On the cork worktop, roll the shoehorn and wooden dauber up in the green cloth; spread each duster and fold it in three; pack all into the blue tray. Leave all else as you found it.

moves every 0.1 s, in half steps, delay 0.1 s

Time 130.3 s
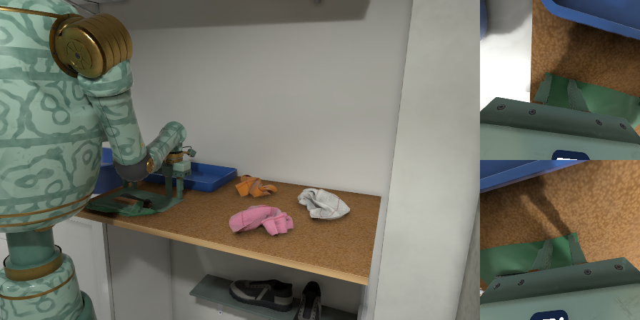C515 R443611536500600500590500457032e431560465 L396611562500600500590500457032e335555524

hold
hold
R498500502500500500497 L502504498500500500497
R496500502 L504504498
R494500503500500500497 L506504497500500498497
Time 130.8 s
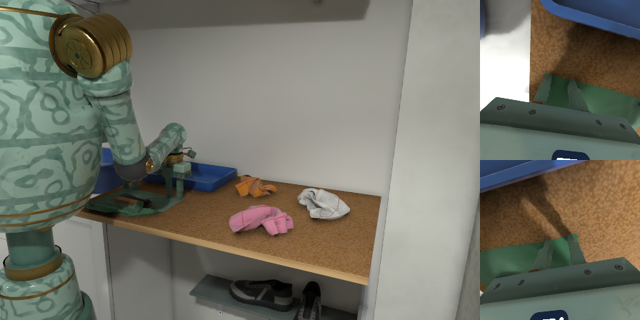C515 R443612537500600500590500457029e431560466 L396611562500600500590501457029e335555524

R494500503 L508504495
R494500503500500500497 L508504495500500500497
R494500503e510500501 L508504495
R494500503500500500497 L507502493500500498497
R496500502 L507502493
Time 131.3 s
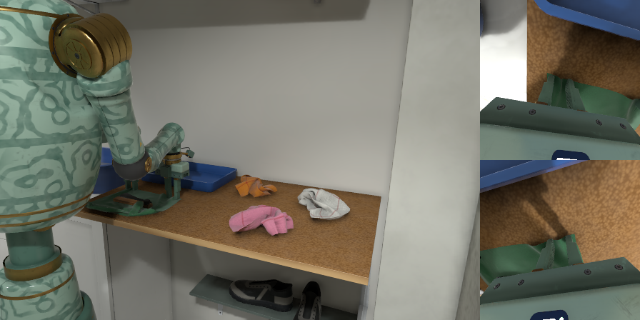C515 R441612537501600500590499457023e431560466 L398611561499600501590501457023e336555524

R494500503500500502497 L506504495498500500497
R494500503 L506504495
R498500502500500500497 L506502495500500500497
hold
R500500500500500500497 L502504498500500498497
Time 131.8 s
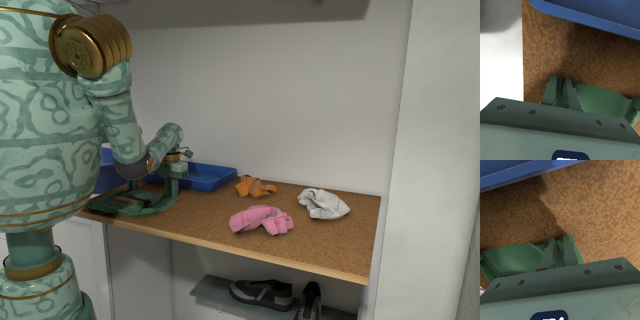C515 R440612538500600500590500457014e431560467 L399611561499600501590501457015e337554524

hold
R500500500500500500497 L500502498498500500497
hold
R500500500500500500497 L500504498500500500497
hold
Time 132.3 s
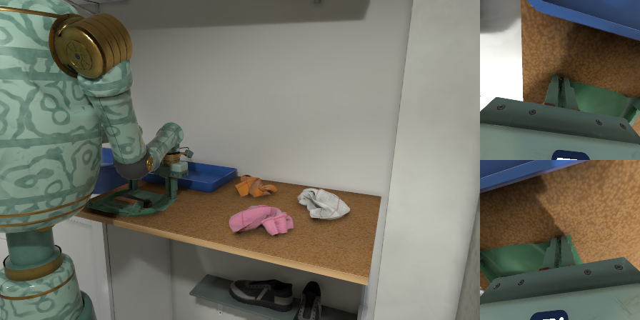C515 R440612538500600500590500457007e431559467 L399611561500600500590500457008e337554524

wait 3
R500500500500500500507 L500504498500500500507
hold
R500500500500500500507
R500500500500500500505 L500502498498500500505
R500498502 L500500500
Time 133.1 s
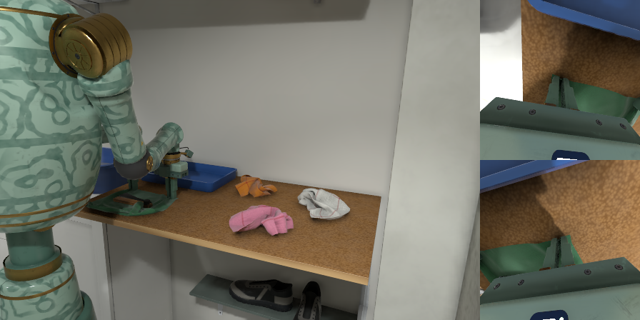C515 R440612538500600500590500457006e431559467 L399611561500600501590500457006e337555524

R503494508 L502498504
R505494512 L507496507
R505496516 L509496513
R510496523 L512496521
R515496531 L512498527
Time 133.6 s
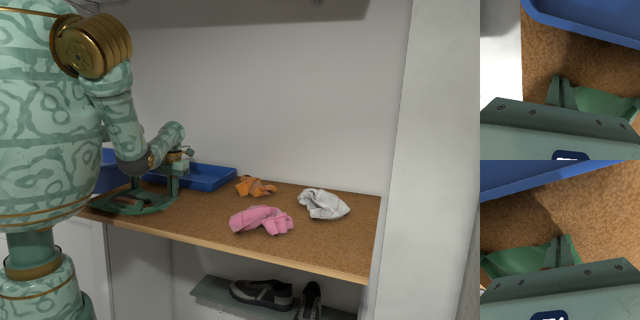C515 R442611541500600500590500457006e431558469 L401611563500600500590500457006e339553525

R517498535 L515498533
R517500537 L517498537
R515498535 L517498533
R513498531 L514498527
R510496519 L510496517502500498500
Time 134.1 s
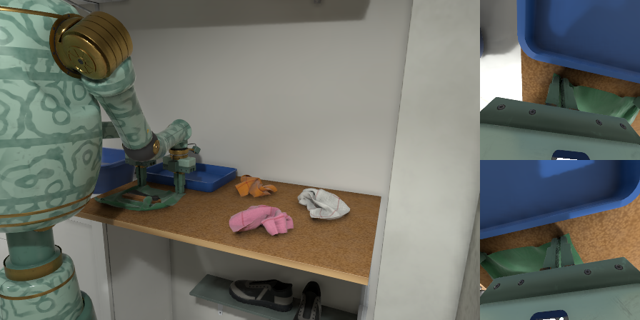C515 R446611550500600499590500457006e433551479 L405611572500600500590500457006e346547529

R505494508 L505494510
R500486496504500498500e505512486 L498486498504500498500
R497474490508500495500 L495476490508500497500
R492470483508500497500 L491474485508500497500
R490470481508498497500 L490472483508500495500
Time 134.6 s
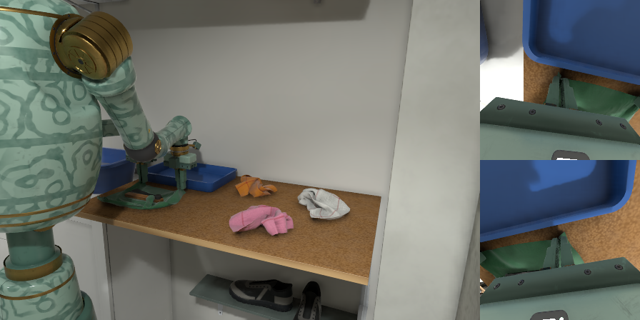C515 R446607551502600503590500457006e434551479 L405607572502600504590500457006e345547530

R490474479510500495500 L490476483508500495500
R488478479508500495500 L490480483508500497500
R488480477508500495500 L490484479508500497500
R490482475508500497500 L490484477510500495500
R490484473508500497500e501520464 L488486477510500495500
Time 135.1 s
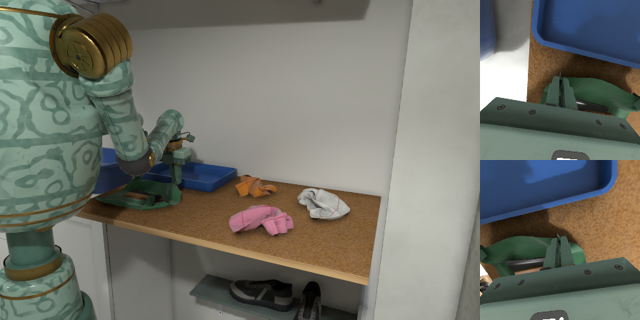C515 R444600545506599512590500457006e432558470 L403601567506599512590500457006e338552526

R488486473508500495500e501520466 L488488477508500497500
R488490475508500495500 L488492477508500497500
R488496475508500495500 L490496475508500495500
R488500475510500495500e497516460 L488500473510500495500
R488502473510500495500e498516458 L486504473510500495500
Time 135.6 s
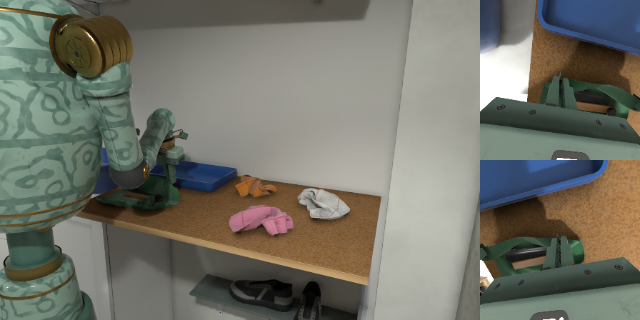C515 R440598539510598519590500457006e430563460 L400599561510598520590500457006e330557522

R488506473510500497500e490516457 L488506473510500495500
R488508475510500495500e494514456 L488510475510500497500
R490510477510500495500e494512458 L488512475510500497500
R490510477510500495500e488510459 L488512477510500495500
R490512477510502495500e491510461 L490512479510500495500
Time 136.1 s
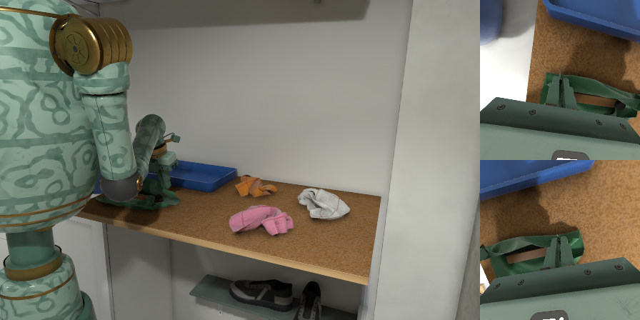C515 R437600532514595529590500457006e429567448 L396601554513595529590500457006e322561516

R490514479508500495500e497508460 L490512479508500495500
R490514481508500497500e495506462 L490514481508500495500
R493514485508500497500 L492512483508500495500
R495514486508500497500 L493512485508500497500
R495510488506500497500 L493508489506500497500
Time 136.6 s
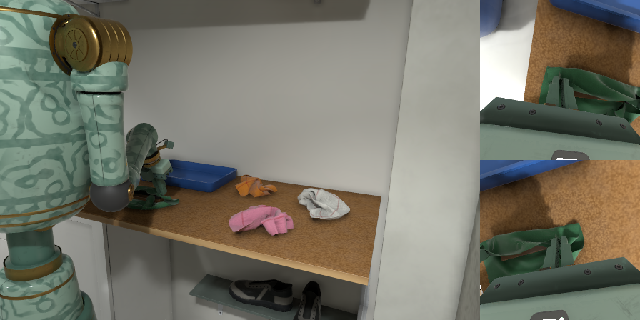C515 R435604527517592536590500457006e426569438 L394605549518592536590500457006e315563512

R497506492 L495504492
L500502496
hold
hold
hold
hold
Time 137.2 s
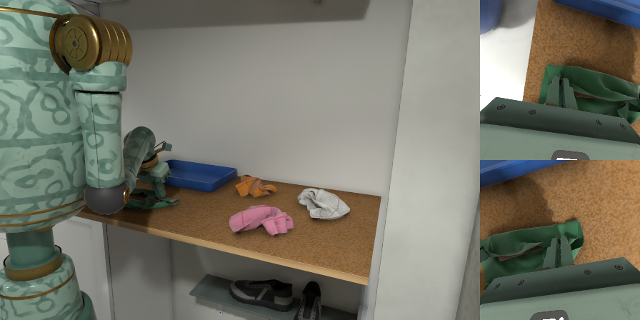C515 R434605526518591538590500457006e425569434 L393606547518591538590500457006e313563511

R498500498 L498502498
R498502496 L496504496
R497504494 L495506492
R499504492 L495506490502500500500
R499502492498500500500 L495506492
R497502494 L495506494
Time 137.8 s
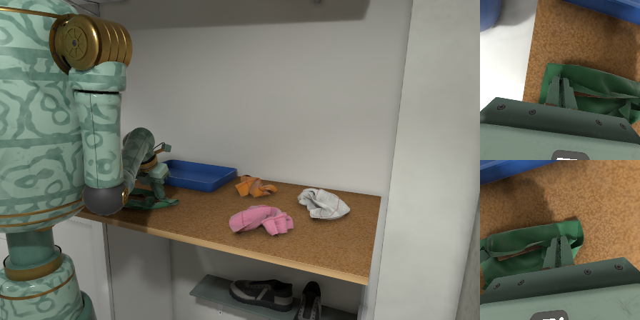C515 R434605524518591538590500457006e424569433 L392607546518591538590500457006e312564510

hold
R500500500
hold
hold
R500500500500500500520 L500498498500500500520
hold
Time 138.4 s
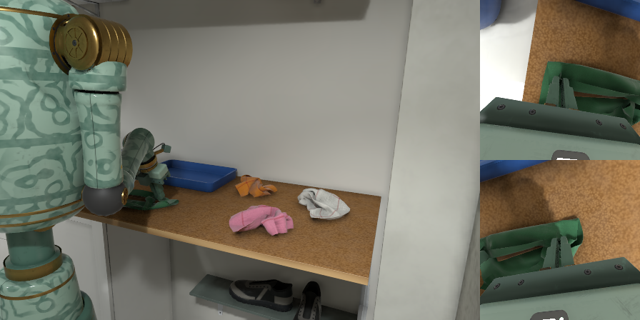C515 R434606524518591537590500457008e424569433 L392608545518590538590500457006e311564509

L500500500
hold
hold
hold
R500490496496500502500 L498492496496500502500
R500480496490500505500 L495484492492500505500e505498506
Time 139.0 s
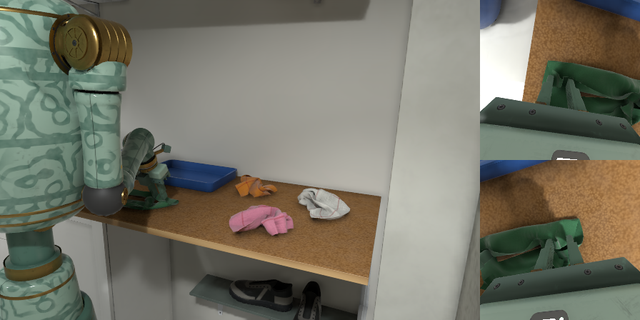C515 R434606524517592536590500457026e424569433 L392608545518591538590500457026e311564509

R500476496486500505500 L495482492490500505500
R498476496486500505500e504498528 L495482492488500505500
R497478494486498505500e498496524 L495482492488502505500
R498482496488494505500e500496524 L497482494491506507500
R498486496488488505500e512498521 L498482496491512507500
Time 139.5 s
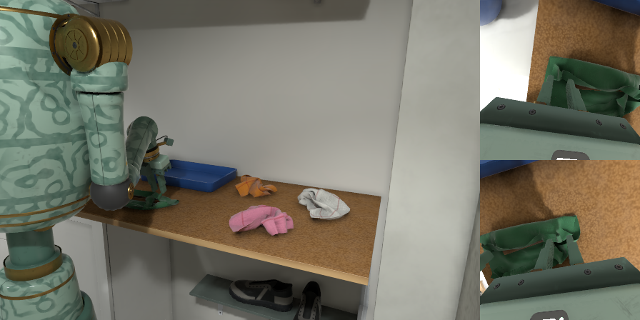C515 R433599523513596526591499458026e426569439 L390603543514595529590500456026e313564510

R498488496488484503500e512498523 L498484498489518509500
R498488496486478503500e508496521 L498484498489522509500
R498488496486474503500 L498484496489526511500
R498490496488470501500 L498484496491528511500
R498490496488468501500 L497484494489530511500
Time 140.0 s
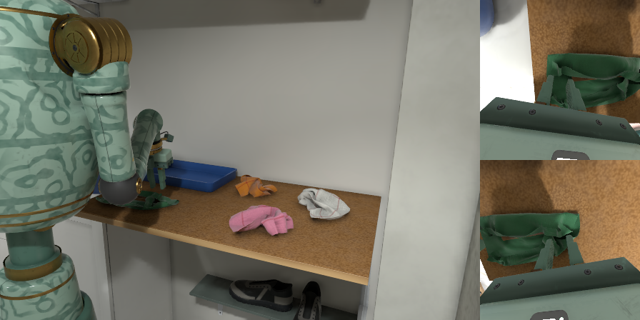C515 R433596522506599516597498477026e429568445 L390599543511598517579502439026e316562514

R498490496488468501500 L498484496489532511500
R498492496488468501500e562486523 L498486496491532509500
R500492496488468501500 L498486496491532509500
R502492496488470501500 L498488496493530509500
R500494496490474501500 L498490498493526509500
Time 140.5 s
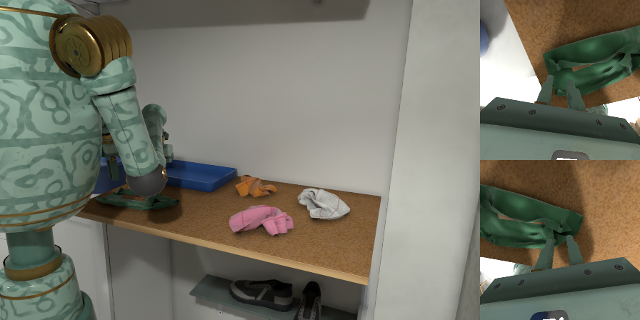C515 R432594521502600506600498507026e443565451 L389595542505600506557502418026e319559519

R498494498492476501500 L496490498493524507500
R498494498494480503500 L498490498494520505500
R500496498496486502500 L498494498496514504500
hold
R500498498 L500498500
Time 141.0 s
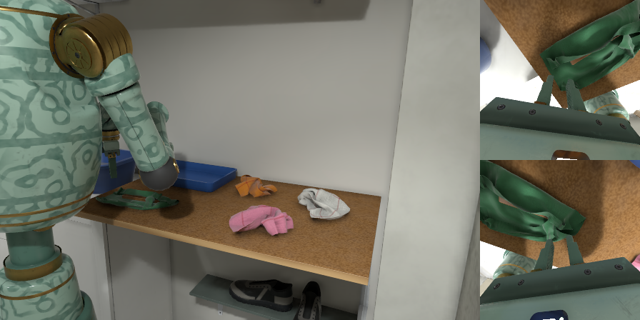C515 R432593520500600500597500525026e450562455 L389593541500600500541500409026e321557524

L500498500
hold
R502500500500500500515 L502500500500500500509
R506500497 L510504503500494500500
R509502493500502500500 L521508508500486500500
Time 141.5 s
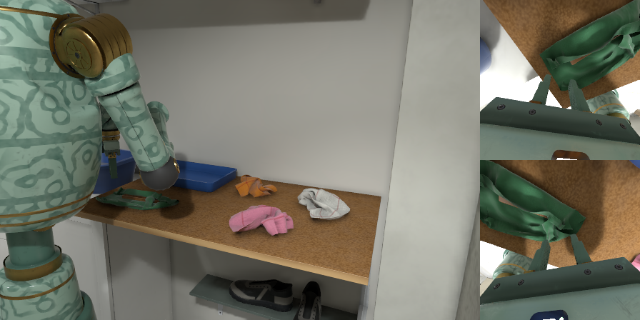C515 R432593520500600500597500525041e450562455 L389593541500600500542500409035e321556524

R511502491500504500500 L531510511500482500500
R515502489500506500500 L537512513500480500500e542502492
R515502489498506500500 L539514515500476500500e543502490
R515502489498506500500 L539516515500474500500
R515502489500506500500 L537518511502476500500
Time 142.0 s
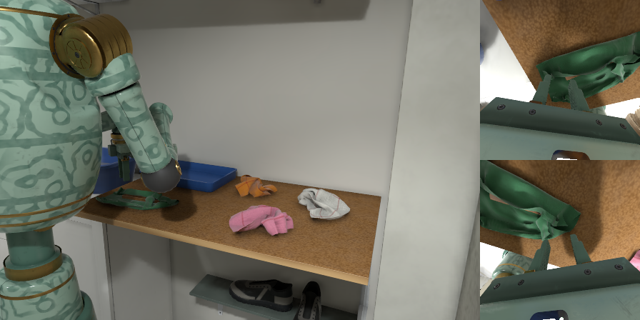C515 R436594518500600500598500521041e452563452 L398597545499600500558500419035e331557523

R513502489500508500500 L533518505502476498500
R509502491500510500500 L526520498500476498500
R506502495500510500500 L522524494500476500500
R504502496500512500500 L519528492500478500500
R502502496500514500500 L517528492500478498500
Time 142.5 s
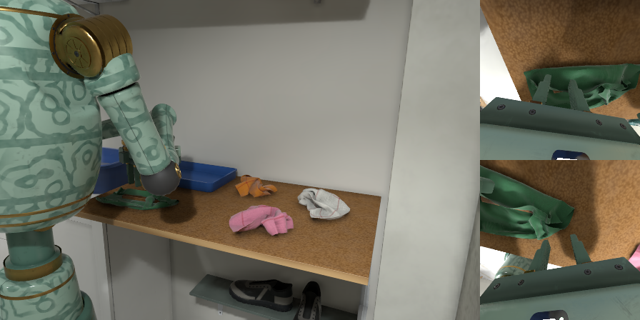C515 R439594516500600500599500513041e452563449 L406603545499600500575500434035e339556521

R502502496500516500500e500500496 L511522491502484498500
R500500498500516498500 L501514490
R500500498500514498500 L495508484500498500500
R498502498500514500500 L488504479
R500502498500512500500 L488502475
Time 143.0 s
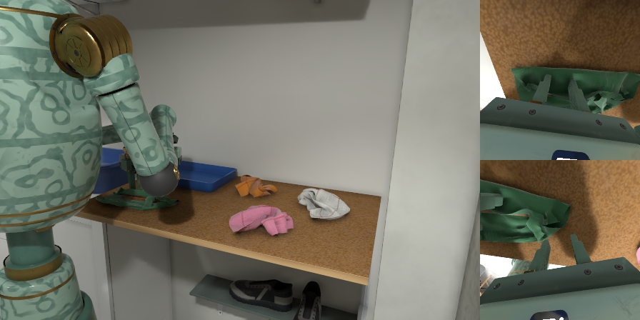C515 R439595515501600500600499498041e451564448 L407608542500600500581500442035e340557518

R500500498500510500500 L488502475
R500500500500510500500 L488500475
R500502500500510500500 L488502475
R500502500500508500500 L488500477
R500500500500508500500 L488500477
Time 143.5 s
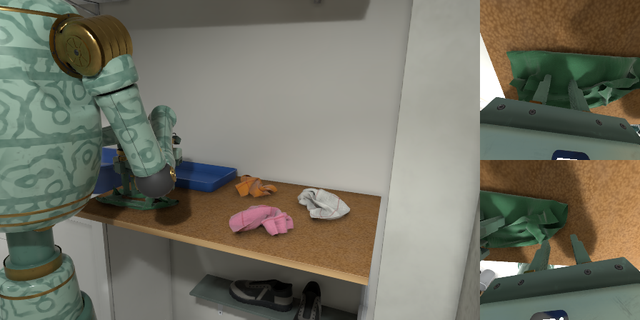C515 R439595515500600500599500488041e449565448 L404608536500600500581500442035e336560514

R500500500500508500500 L490500479
R498500500500506500500 L490500483
R496502500500506500500 L491496487500506500500
R494502503500506500500 L489492491500512500500
R490502505500506500500 L485488493500518500500
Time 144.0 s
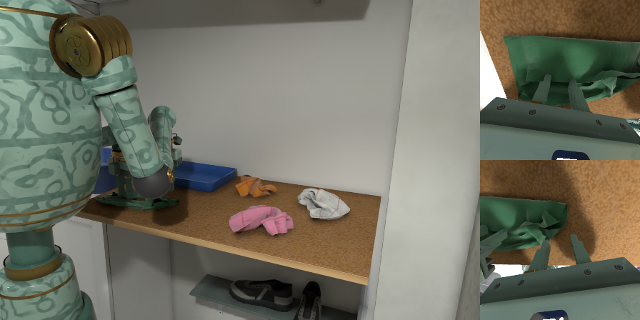C515 R439596515500600499598500482041e447565448 L401607531500600500579500439035e333562512

R486502505500506500500 L484482497500524500500
R483504508500506500500 L482480500500530502500
R481504508500506500500 L480478500500534502500
R481504508500506500500 L478480502500536500500
R481504508500506500500 L480482502500536500500
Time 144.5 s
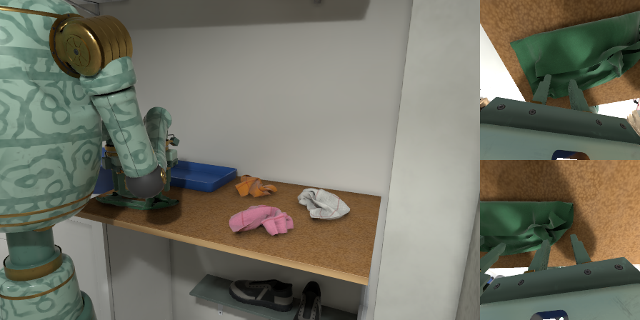C515 R435597517500600499597500476041e443565450 L397603531500600500561500421035e328562514

R483504508e484502505 L482486502500532500500
R485504507502504500500e488502505 L482492502500530500500
R488504505502504500500e488502503 L484496499500528500500
R488504503500504500500e486500503 L484498497500528500500
R488504505500504500500 L482500498500528502500
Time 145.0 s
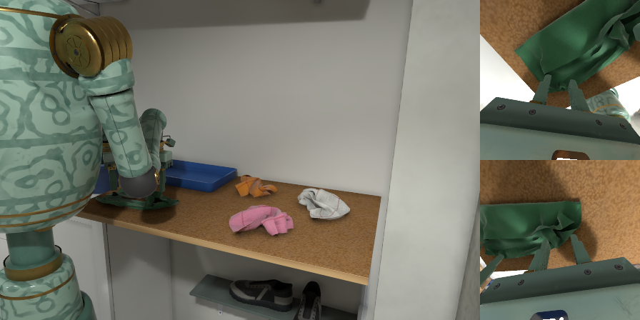C515 R431598519500600500596500472041e438566451 L392600531501600501535500406035e323561517

R490504505 L482502500500528502500
R490502505500504500500 L484502499500530500500
R490502505 L484502499500532500500
R490504505500502500500 L482500500500530500500
R490504503500502500500 L484500499500530500500
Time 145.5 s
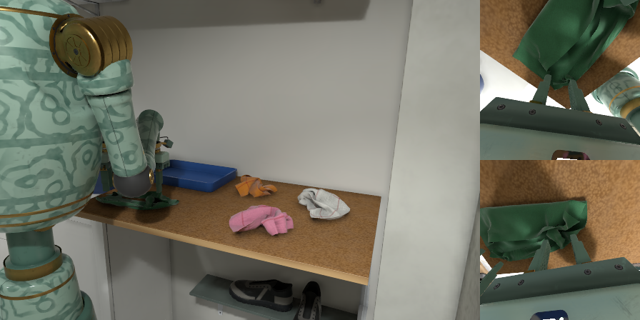C515 R428599520500600500595500469041e435566452 L387601531500600501507501400035e318560519

R490504503500504500500 L484502499500530500500e484500499
R492504503 L486502499500530500500e486500497
R492504503500502500500 L486500499500528500500
R492502505500502500500 L486500499500526500500
R492502503500502500500 L486502499500526500500
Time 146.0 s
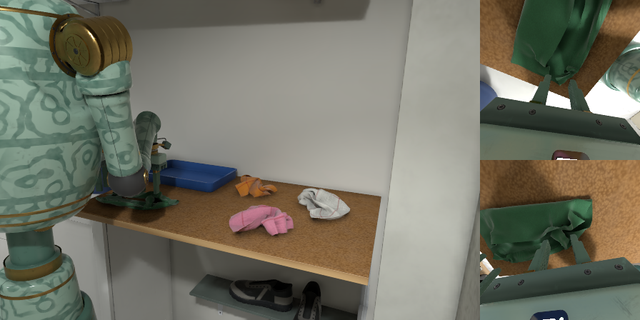C515 R426601521500600499594500467041e431566453 L383601531500600500480500402035e313559519

R494502503502502500500 L488502499500524500500
R494502503 L488502499500520500500
R494502503500502500500 L490500499500518500500
R496502500 L492500499500516500500
R498502500 L494500501500512500500
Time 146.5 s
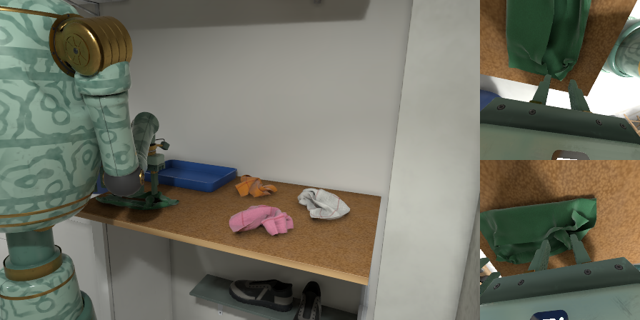C515 R424601522500600500594500465041e429566453 L380601530500600500460500408035e309558520

hold
hold
hold
R500506500e504500498 L500506500
R500514500e504502496 L502516500
R500520500500502500500e499502494 L504522498
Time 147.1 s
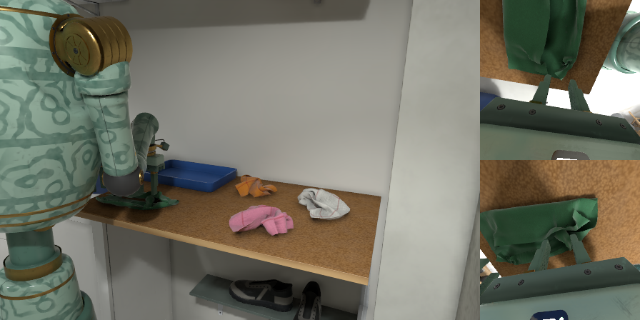C515 R424602522500600500594500465041e428566453 L379602531500600500457500410035e309558520

R502522500e497502494 L504524500
R502522500e499502494 L504524500
R500522500e499502494 L504524500
R502520500e501502494 L504520500
R502514500e506502495 L502514500
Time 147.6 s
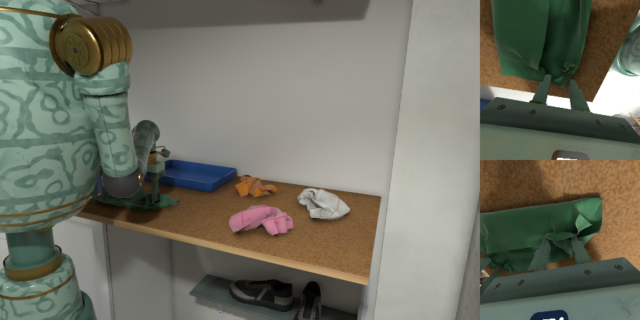C515 R424608522500600499594500465041e428566452 L380609531500600500457500410035e310560518

Re506502497
R500502500 L500502498500500502500
hold
L500498500500500500500
R500498498500500500496 L500498500500500500496
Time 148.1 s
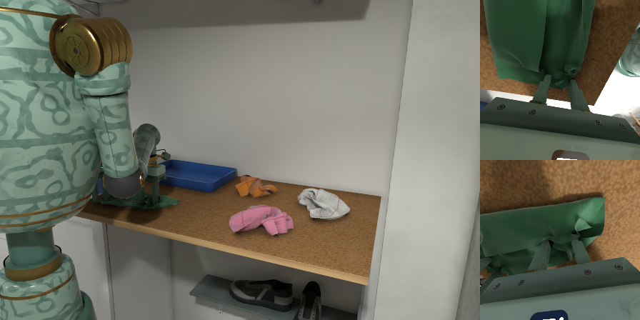C515 R424611522500600500594500465041e429566452 L381611531499600500457500410035e310560517

hold
R500500500500500500496 L500500500500500500496
R500500500500500500496 L500500500
L500500500500500500496
R500498500500500500496
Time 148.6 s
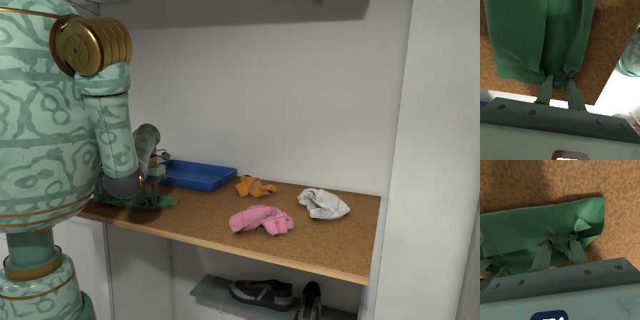C515 R424610522500600500594500465033e429566451 L381611531499600500457500410027e310560517

L500498498500500500496
R500500500500500500496
L500500500500500500496
R498500498502500500496
L500500500500500500496
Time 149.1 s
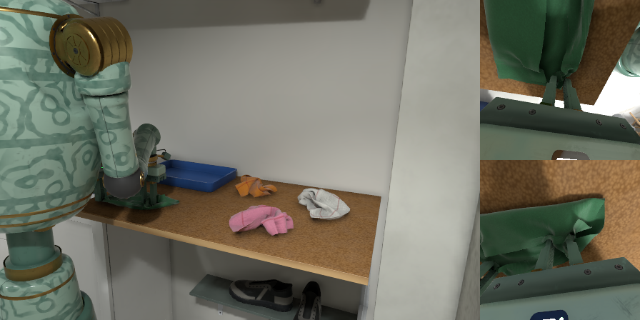C515 R424610522500600500594500465025e429566452 L381611531499600500457500410015e310560517

R500498500500500500496
L500498498500500500497
R500500500500500500496
L500500500500500500497
R500500498500500500497
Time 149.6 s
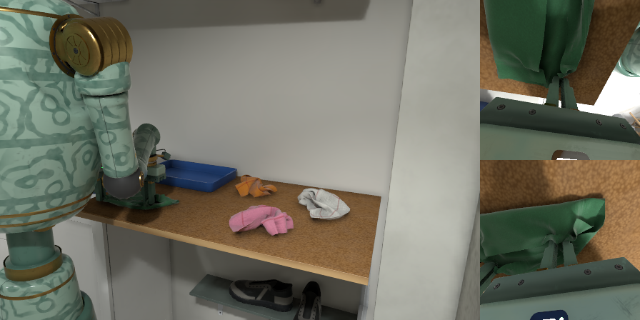C515 R424610522500600500594500465013e429566451 L381610531499600500457500410006e310560517

hold
R500500500500500500497
hold
R500498500500500500497 L500500500500500500505
hold
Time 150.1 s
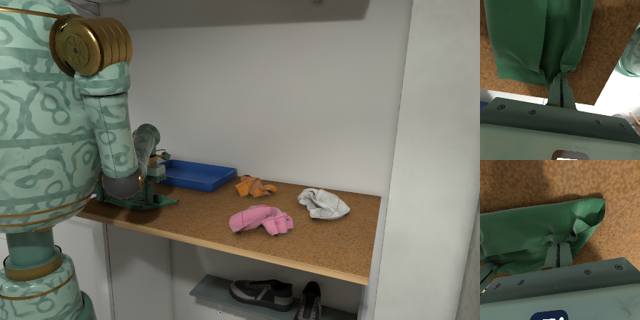C515 R424611522500600500594500465003e429566451 L381610531499600500457500410003e310560517

hold
R500500500500500500505
hold
hold
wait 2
R499494494500498500500 L500496500
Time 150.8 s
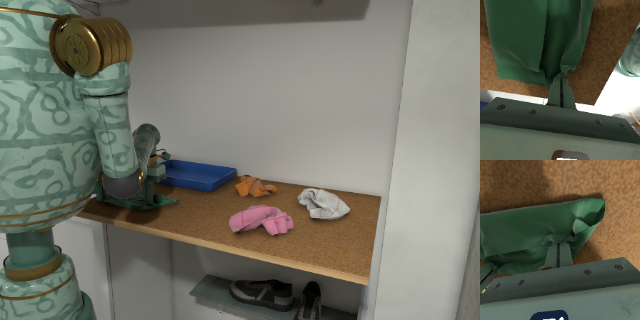C515 R424610522500600500594500465002e429566451 L381610531499600500457500410003e310560517

R501488490500494500500e501502492 L498492500
R503484486500492500500e501502490 L498490502
R501482484500492500500e505502490 L500488502
R502480482500492498500e515502491 L500486502
R502478482500490500500 L500486502
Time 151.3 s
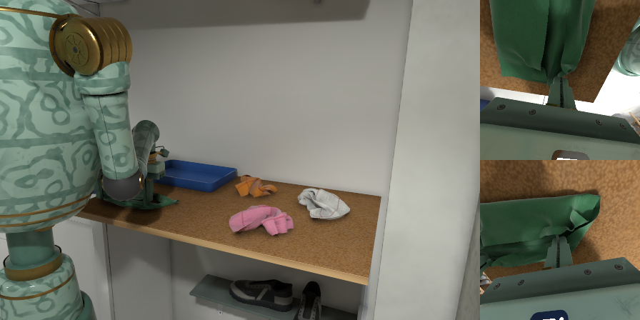C515 R425607519500600500595500470002e429567449 L381608531499600500457500410003e310559518

R503476484500488500500 L500486502
R503476486498488500500 L500484504
R505478490498488500500 L500484504
R503480494500486500500 L502484504
R506480499500484500500 L503482506e506500503
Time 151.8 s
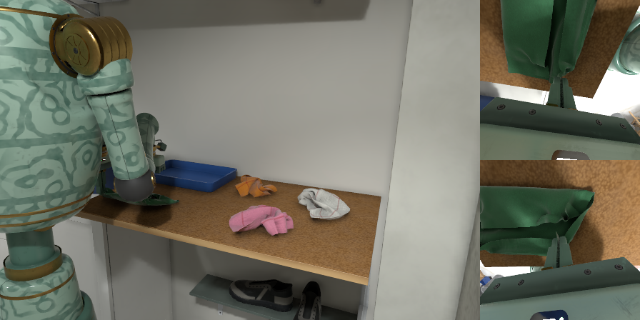C515 R426601515500600500598500481002e437567448 L381604532499600500457500410003e310559520

R508478501500480500500e546488516 L505480510
R511476507500476500500 L507478513
R511476511498474500500 L508478517
R511476513498474500500 L508478517
R511476513500474500500 L508478519
